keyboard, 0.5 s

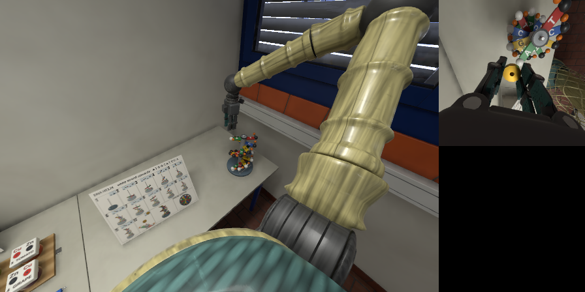R 60 485 695, -1 100 1, 37 1 -93, 31. Base. Head -42 43. Camera 839, 0 68 73, 100 0 0

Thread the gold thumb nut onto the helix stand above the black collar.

> d56 f12 s24 q10 x30
